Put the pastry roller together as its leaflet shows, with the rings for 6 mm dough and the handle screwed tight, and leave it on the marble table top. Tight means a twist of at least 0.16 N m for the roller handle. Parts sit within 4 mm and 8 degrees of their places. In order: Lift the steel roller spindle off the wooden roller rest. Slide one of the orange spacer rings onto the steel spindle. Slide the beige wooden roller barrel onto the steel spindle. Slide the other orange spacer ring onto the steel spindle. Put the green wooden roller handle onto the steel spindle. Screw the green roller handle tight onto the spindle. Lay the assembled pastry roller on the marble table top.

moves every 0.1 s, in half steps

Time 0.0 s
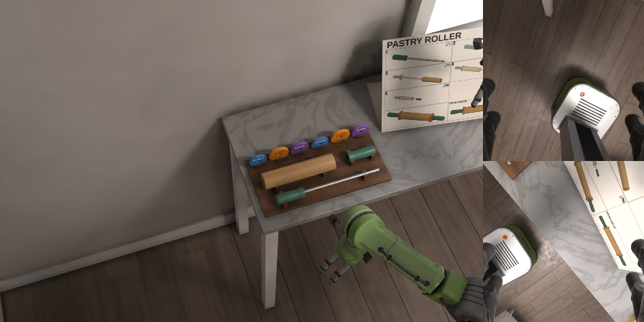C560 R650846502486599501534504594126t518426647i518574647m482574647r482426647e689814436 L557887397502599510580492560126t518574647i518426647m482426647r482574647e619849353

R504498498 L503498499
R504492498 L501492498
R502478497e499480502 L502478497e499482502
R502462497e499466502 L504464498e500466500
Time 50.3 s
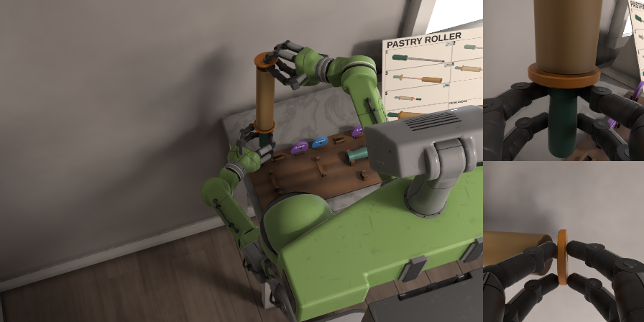C560 R511822505424539551478409536008t518487646i518511646m482511646r482487646e589849424 L504895496552515584586491449022t518519645i518481646m482481646r482519646e505850383

R554494467497502497500t500486500i500515500m500515500r500487500
R559522472493506492500t500487501i500515501m500515501r500486501
R562552477488512487500t500493500i500509500
R564570481485514484500
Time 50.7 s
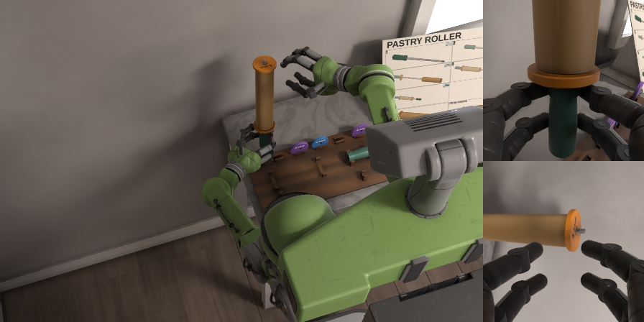C560 R523827499429546553475413542038t518473647i518526647m482527647r482474647e595852418 L504895496552515584586491449022t518519645i518481646m482481646r482519646e505850383

R561580483483514484500
R561584483483516484500
R563582483485516482500
R564582481485514482500
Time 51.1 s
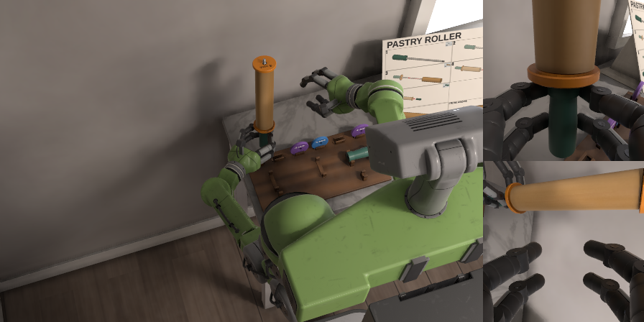C560 R537846496441560554471422555040t518472646i518528647m482528647r482472647e602856408 L504895496552515584586491449022t518519645i518481646m482481646r482519646e505850383

R564582481483516482500
R563582483483516482500
R561582483485516482500
R561582483485516482500
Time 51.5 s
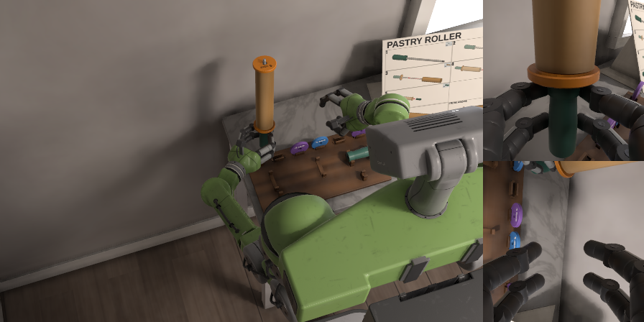C560 R549862492454572552468432566040t518472646i518528647m482528647r482472647e607859399 L504895496552515584586491449022t518519645i518481646m482481646r482519646e505850383

R561580483483516482500
R561582483483516484500
R561582485485514484500
R561582483485514482500
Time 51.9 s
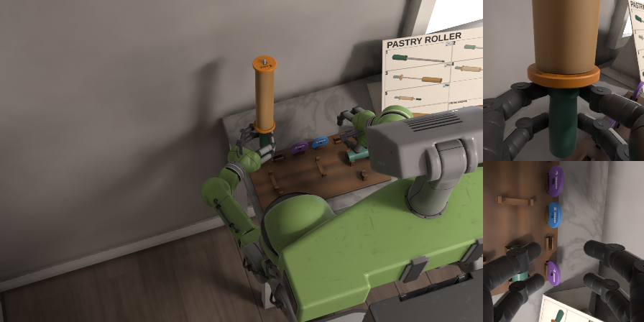C560 R565883489471584547469446578040t518472646i518528647m482528647r482472647e610860393 L504895496552515584586491449022t518519645i518481646m482481646r482519646e505850383

R561582483485516482500
R554576489487514485500
R543570493488512487500
R525552499493508492500
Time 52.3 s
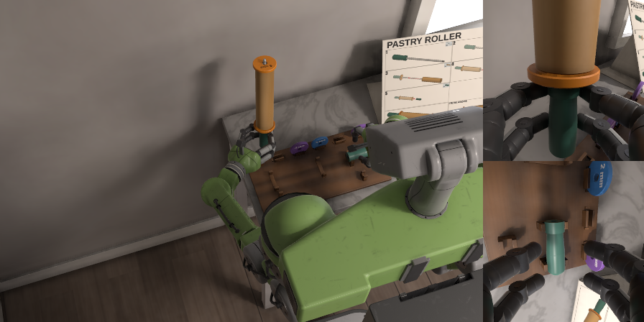C560 R577901486486591539472458587040t518472646i518528647m482528647r482472647e611861390 L504895496552515584586491449022t518519645i518481646m482481646r482519646e505850383

R510532502
R502514502500500498500
hold
hold
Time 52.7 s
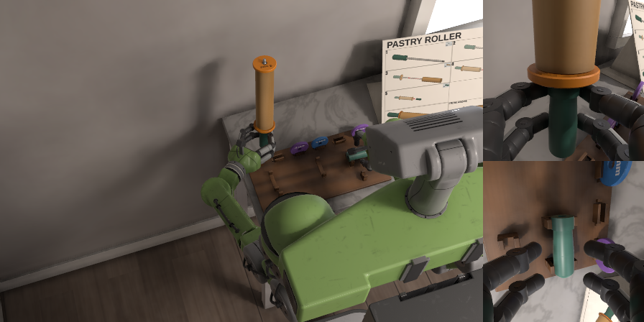C560 R578906487488591539473459587040t518472646i518528647m482528647r482472647e611862391 L504895496552515584586491449022t518519645i518481646m482481646r482519646e505850383

hold
R502506500
R499514504
R498524510
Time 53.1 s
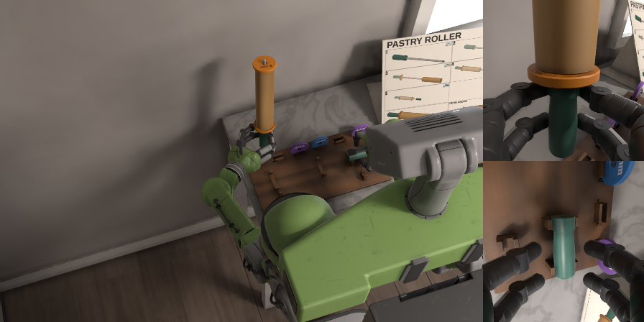C560 R578907488488591539473459587040t518472646i518528647m482528647r482472647e611862391 L504895496552515584586491449022t518519645i518481646m482481646r482519646e505850383

R497534514
R497536514 Lt500471485i500543473r500458474
R497534514
R496528509
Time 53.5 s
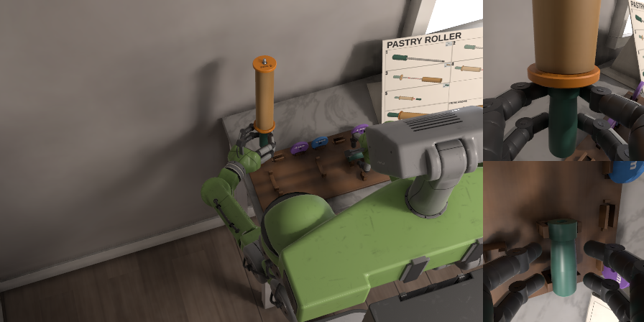C560 R577915491488592538473460587040t518472646i518528647m482528647r482472647e610863394 L504895496552516584586491449022t518519645i518481646m482481646r482519646e505850383

R497518505
R500508502
hold
hold
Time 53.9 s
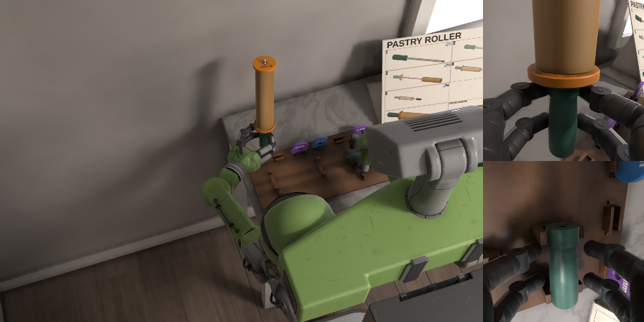C560 R576918492488591539473459587040t518472646i518528647m482528647r482472647e609863395 L504895496552515584586491449022t518519645i518481646m482481646r482519646e505850383

hold
Rt500504500i500495500m500495500r500506500
hold
Rt500504500i500495500m500494500r500506500
Rt500504501i500495500m500494500r500506500
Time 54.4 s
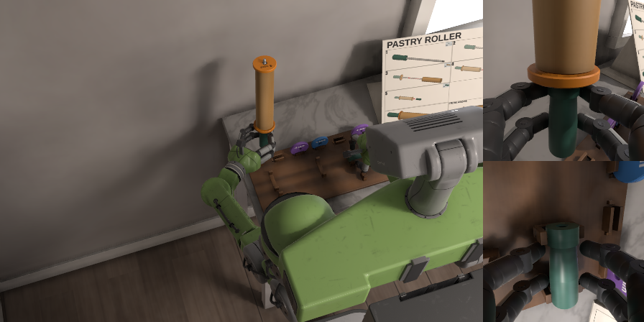C560 R576918492488591539473459587031t518476646i518523647m482523647r482477647e609863395 L504895496552515584586491449022t518519645i518481646m482481646r482519646e505850383

Rt500504501i500495500m500494500r500506500
Rt500505500i500495500m500499499r500501499
Rt500506499i500495500m500500499r500501499
Rt500502499i500499499m500497499r500504499
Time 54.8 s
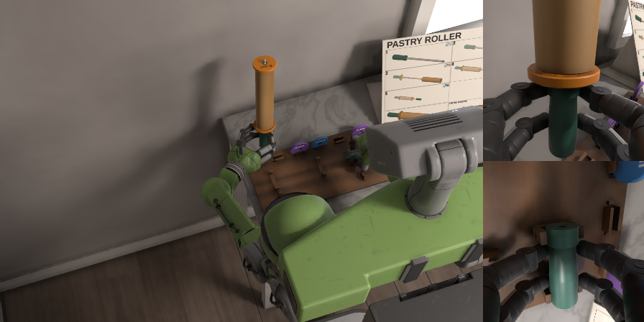C560 R576918492488591539473459587023t518480647i518520647m482522647r482478647e609863395 L504895496552515584586491449022t518519645i518481646m482481646r482519646e505850383

Rt500513495i500482493m500479493r500521493
Rt500524489i500465482m500463482r500536482
Rt500531483i500456472m500454472r500545472
hold
R500492498i500458473m500456473
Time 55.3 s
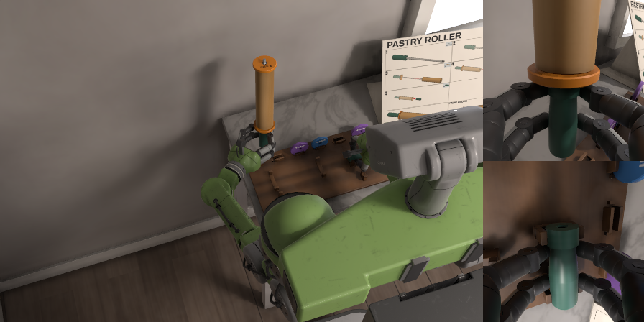C560 R576918492488591539473459587019t518483646i518517646m482519646r482481646e609863395 L504895496552515584586491449022t518519645i518481646m482481646r482519646e505850383

R501484496
R501472496
R502460498
R496448501506494499500
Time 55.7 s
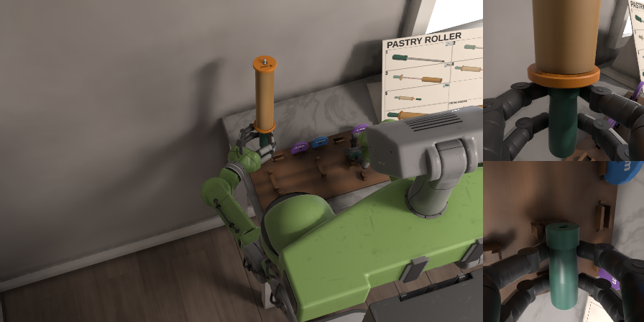C560 R576913492488591539473459587019t518483646i518518646m482519646r482481646e609862395 L504895496552515584586491449022t518519645i518481646m482481646r482519646e505850383

R487440503515486497500
R478434505523478497500
R471430510531470497500
R467428511537464498500
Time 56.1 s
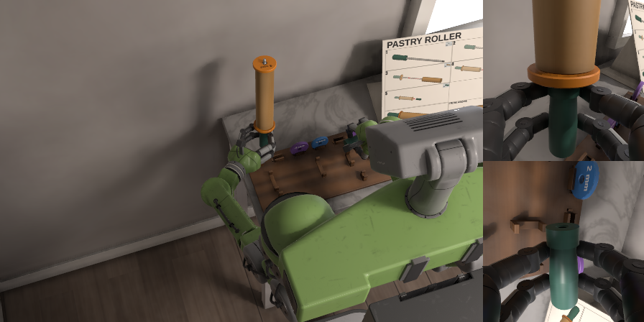C560 R572898494482584551459446574019t518483646i518518646m482519646r482481646e610862392 L504895496552515584586491449022t518519645i518481646m482481646r482519646e505850383

R464426513539462498500
R464426513540462496500
R464424513542462497500
R466426513541462499500
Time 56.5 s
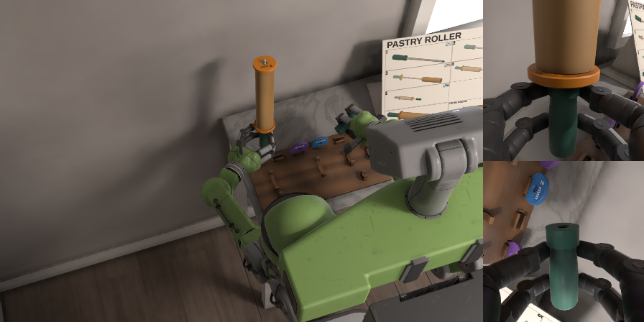C560 R563882498467567567440431540019t518483646i518518646m482519646r482481646e612862388 L504895496552515584586491449022t518519645i518481646m482481646r482519646e505850383

R466428513539462498500
R466426513540462496500
R466426515540462496500
R466428515539462498500
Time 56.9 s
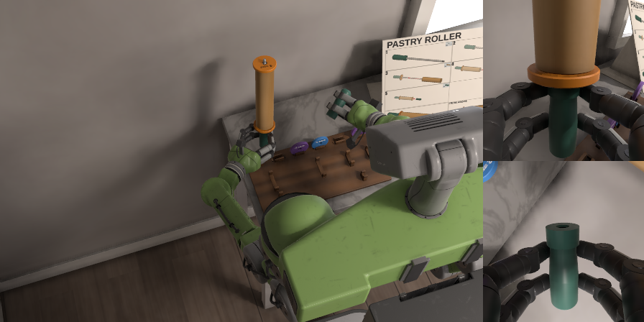C560 R554865502448547571432426499019t518483646i518518646m482519646r482481646e612862389 L504895496552515584586491449022t518519645i518481646m482481646r482519646e505850383

R466426515541462499500
R462426516539464498500
R454424521539464498500
R448424523540462496500
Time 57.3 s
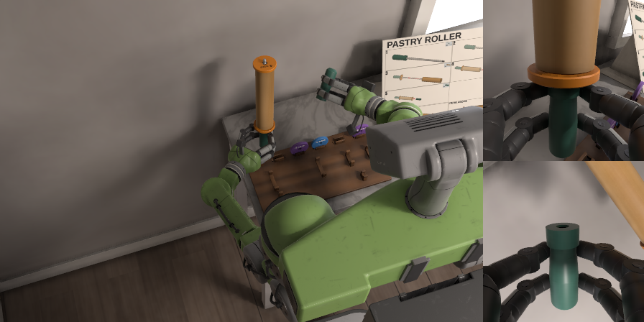C560 R545848506429527565437434459019t518483646i518518646m482519646r482481646e609862397 L504895496552515584586491449022t518519645i518481646m482481646r482519646e505850383

R441422528540464496500
R436422531537464498500
R436424531537464498500
R436422529538464496500
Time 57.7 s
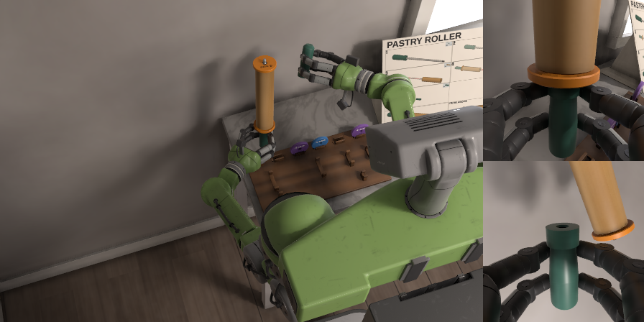C560 R530831513414512549452452427019t518483646i518518646m482519646r482481646e604858416 L504895496552516584586491449022t518519645i518481646m482481646r482519646e505850383

R436422529538464496500
R437426525535466498500
R439432517531468497500
R443448500523476497500
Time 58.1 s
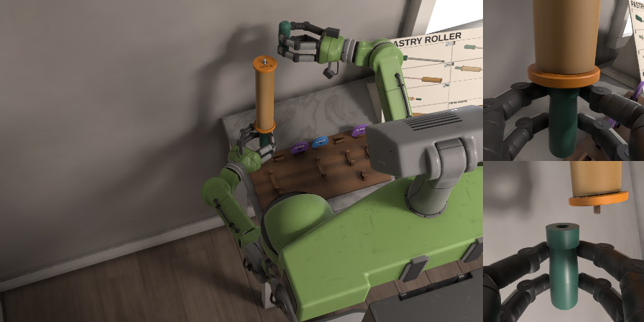C560 R516815519404504527473476407019t518483646i518518646m482519646r482481646e597848435 L504895496552516584586491449022t518519645i518481646m482481646r482519646e505850382

R448472474515488499500
R459492462506496499500
R471502463
R484508472
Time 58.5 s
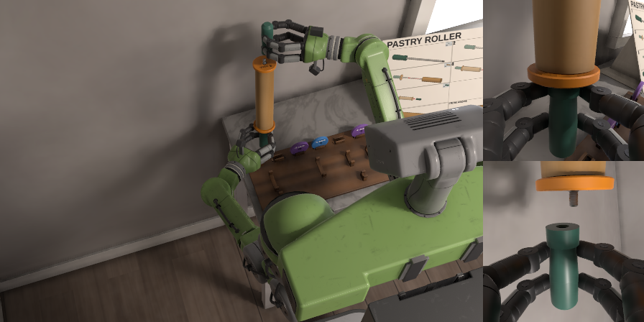C560 R506812513402503522478482404019t518483646i518518646m482519646r482481646e593847436 L504895496552515584586491449022t518519645i518481646m482481646r482519646e505850382

R495510485
R501508496
R502504498
hold
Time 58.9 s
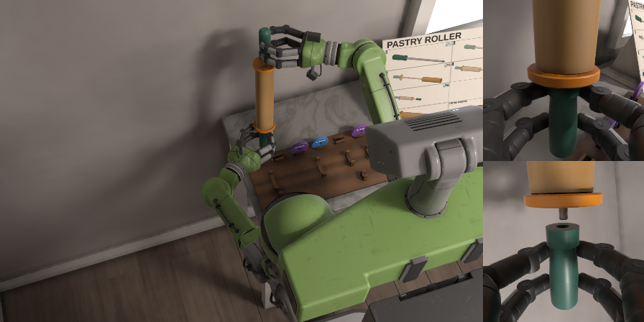C560 R505814511402503522478482404019t518483646i518518646m482519646r482481646e593848434 L504895496552515584586491449022t518519645i518481646m482481646r482519646e505850383

hold
hold
hold
R501498496500500498500
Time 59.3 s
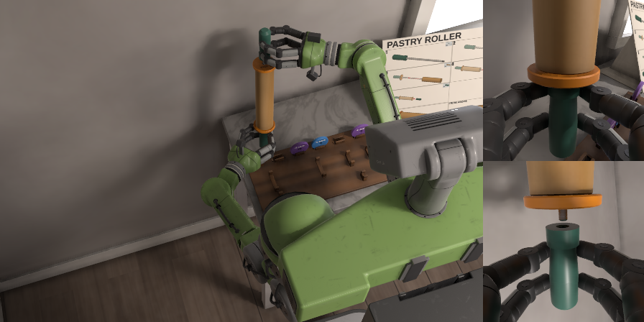C560 R505814511402503522478482404019t518483646i518518646m482519646r482481646e593848434 L504895496552515584586491449022t518519645i518481646m482481646r482519646e505850382

R501502496500498498500i500457472
R501504496
R503508497
R503508495
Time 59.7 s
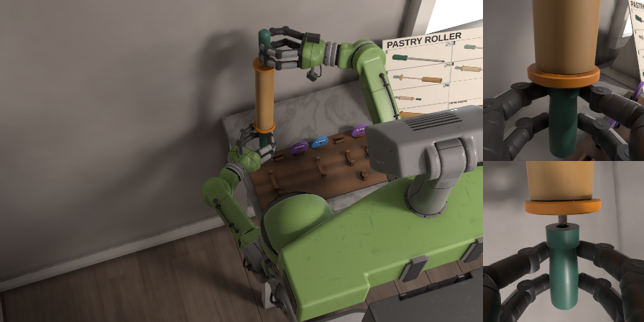C560 R505815511402504521479482404019t518483646i518518646m482519646r482481646e593848434 L504895496552515584586491449022t518519645i518481646m482481646r482519646e505850383

R501504494
hold
hold
hold
R503502497500502500500
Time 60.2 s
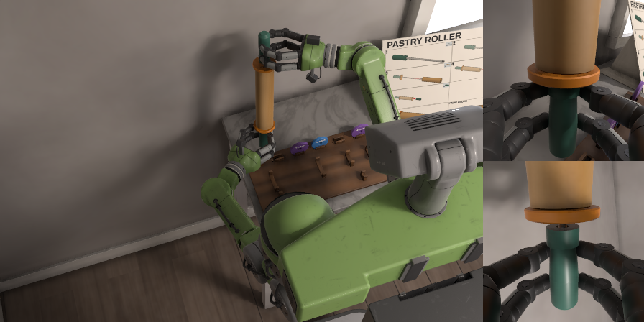C560 R505816511402504521479482404019t518483646i518518646m482519646r482481646e593849433 L504895496552515584586491449022t518519645i518481646m482481646r482519646e505850383

R503504495500506500500
R502502492499518496500
R500500492499530494500
R500500490500538492500
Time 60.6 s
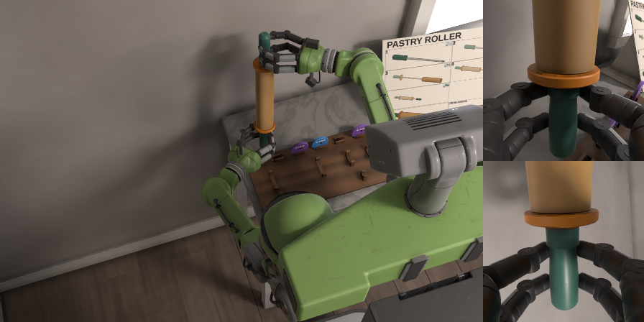C560 R505817511405506530469482407019t518483646i518517646m482519646r482481646e593851428 L504895496552516584586491449022t518519645i518481646m482481646r482519646e505850382

R500498490500544492500
R498498491500546492500
R498500491500546492500
R498500491500546492500
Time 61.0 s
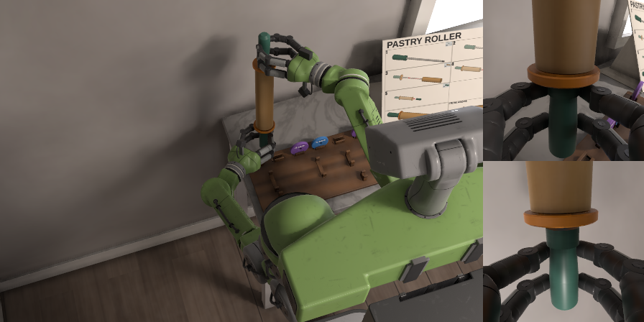C560 R505817510422512562437485424019t518483646i518517646m482519646r482481646e590854419 L504895496552515584586491449022t518519645i518481646m482481646r482519646e505850383

R497500493500546492500
R497500493500546492500
R498500491498544491500
R498500491498540491500
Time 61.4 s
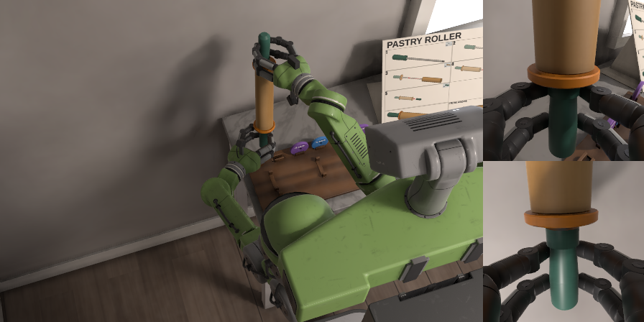C560 R504817510448516584415490449019t518483646i518517646m482519646r482481646e584852415 L504895496552515584586491449022t518519645i518481646m482481646r482519646e505850383

R499498494499532494500
R501500496501518496500
hold
R505500497498502500500
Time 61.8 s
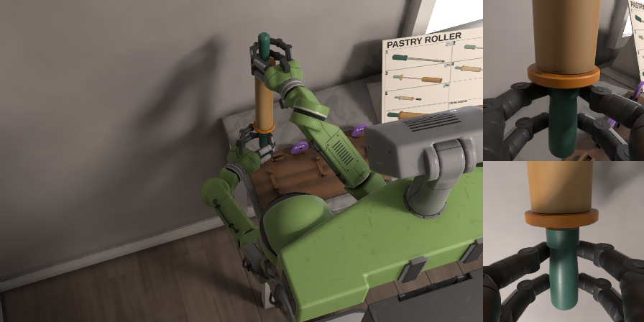C560 R504817509461517591408493462019t518483646i518518646m482519646r482481646e579851414 L504895496552515584586491449022t518519645i518481646m482481646r482519646e505850383

hold
hold
Rt500523489i500465480m500465482r500535482
R504498493t500508497i500487495m500487496r500513496e495506503 Le500498502
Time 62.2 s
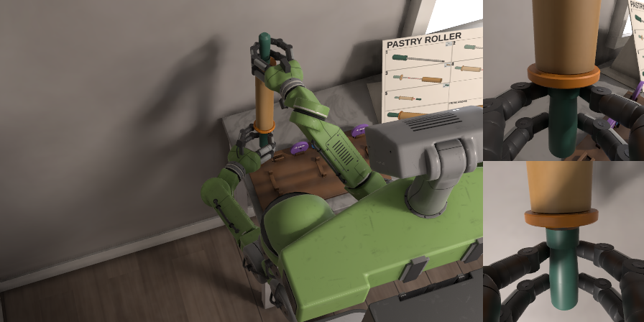C560 R504817509462517591408492462019t518483646i518518646m482519646r482481646e579851414 L504895496552515584586491449022t518519645i518481646m482481646r482519646e505850383

R504498491t500499500i500500501m500500501r500500501
R506496491t500499500i500501500m500501500r500499500
R510492482t500499500i500501500m500501500r500499500
R515486470t500499499i500501499m500501499r500499499
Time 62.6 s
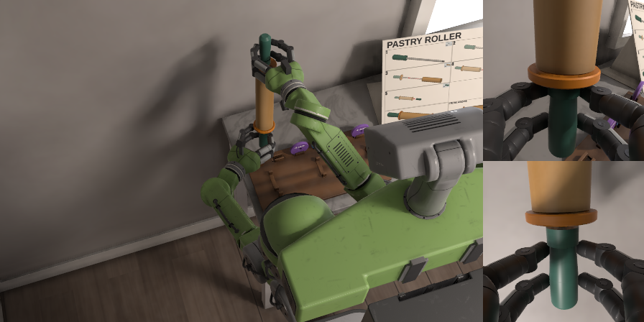C560 R505817507461518591408493462024t518480646i518520647m482522647r482478647e579852413 L504895496552515584586491449022t518519645i518481646m482481646r482519646e505850383

R523478460502498498500t500495499i500506499m500505499r500496499
R533476454503496495500t500492501i500509500m500507500r500493500
R541482462507488487500t500493501
R550488478511478480500r500496500
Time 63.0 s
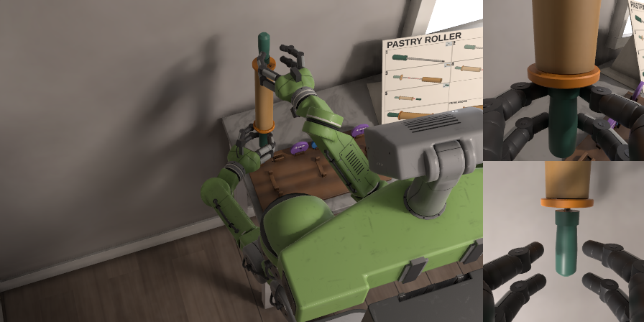C560 R511813499458517589409499458038t518473647i518527646m482528647r482473647e584854409 L504895496552515584586491449022t518519645i518481646m482481646r482519646e505850383

R559494493514470472500 L500498500502500502500
R563498502518466467500 L498498502505498507500
R563498502520464465500 L495496503508498510500
R564500500520464465500 L491496504510496512500
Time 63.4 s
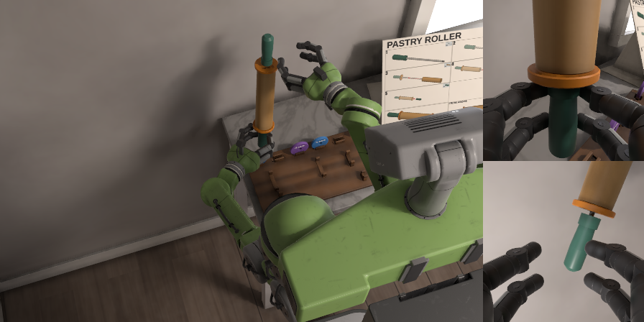C560 R523812498441519579425525438041t518472647i518529647m482529647r482471647e595857408 L503895496551515585586496449022t518519645i518481646m482481646r482519646e504850383

R560502497520464465500 L484496507513494517500
R557502492520464465500 L482498508514494521500
R552506487520464465500 L479498510515494524500
R551508483520464465500 L477496511517494524500
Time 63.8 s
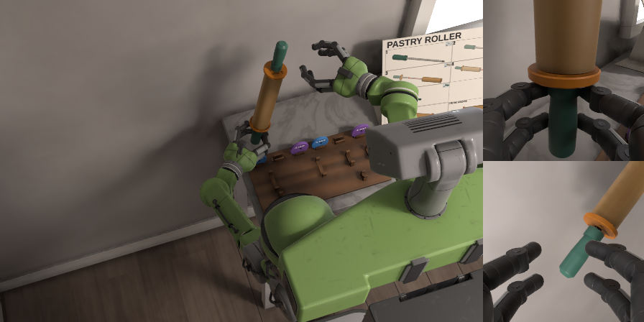C560 R536814496428525564454552428041t518472647i518529647m482529647r482471647e602856410 L499895499545514588587515453022t518519645i518481646m482481646r482519646e504851383

R549510482520464464500 L477496511517492526500
R549510482518464463500 L477498511517492526500
R547512482518464463500 L477498511519492525500
R543514483518464465500 L475498511519492525500t501471485i499542473m499542476r499459474
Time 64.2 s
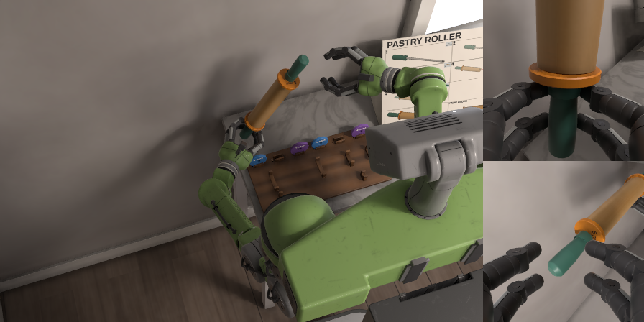C560 R546817492421537549490571430041t518472647i518529647m482529647r482471647e606854415 L493896502537510592584538462022t518519645i518481646m482481646r482519646e503853385

R532518487516464463500 L475498511517492524500i499542473m499542476r499458474
R519520488518462463500 L477498511515492524500i499542473m499542476r499458474
R508524490518462463500 L479498512516494522500i499542473m499542476r499458474
R502526490518464463500 L481498510514494520500i499542474m499542476r499458474
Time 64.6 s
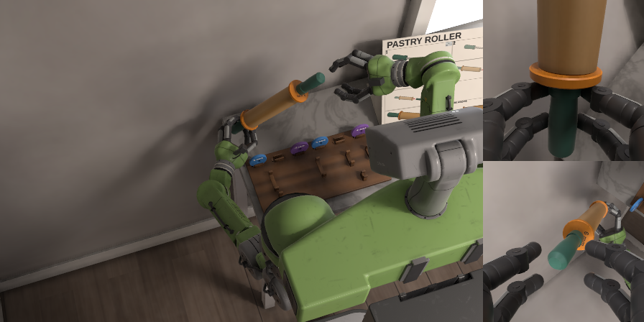C560 R551822489422553533529577444041t518472647i518529647m482529647r482471647e607849422 L488896505531504595576558472022t518520645i518482645m482481646r482519646e501855387

R498526489518466465500 L484498507511494517500i499541474m499542476r499458474
R498522489515470469500 L487498503508496512500i499541474m499542476r499458474
R500516492511476476500 L491496502507496508500i499541474m499542476r499459474
R499510494508484483500 L496496501503498503500i499541474m499542476r499458474
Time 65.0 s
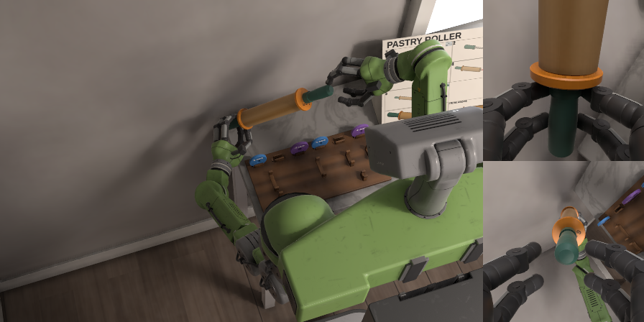C560 R551828488430567523557573463041t518472647i518529647m482529647r482471647e604845426 L484896507527501596569569480022t518520645i518482645m482481646r482519646e500855389

R501506494504492491500 Li499541474m499542476r499458474
L500496498i499541474m499542476r499458474
Li499541474m499541476r499458474
Li499541474m499542476r499458474
Rt500503500i500497500m500497500r500503500 L500496498499500496500i499541475m499542476r499458474
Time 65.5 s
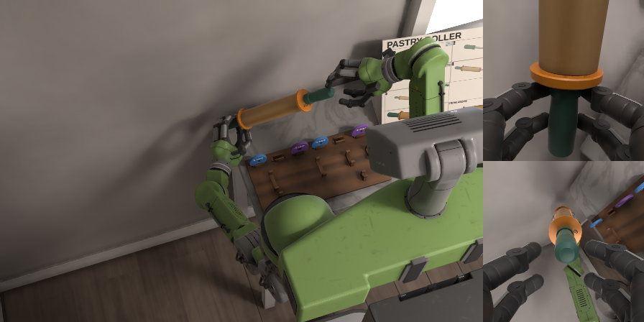C560 R551829487432570522562571466041t518472647i518529647m482529647r482471647e604844426 L484896507527501596569570480022t518520645i518482645m482481646r482519646e500855390

R498504500504498501500t500503499i500496499m500496499r500504499 Li499541475m499542476r499458474
R496510501506494501500t500512497i500483496m500483496r500517496 Li499541475m499542476r499458474
R491516504508490500500t500501500i500499500m500499500r500501500 Li499541475m499542476r499458474
R487522505513486499500t500507498i500490497m500489497r500510497 Li499541475m499542476r499458474
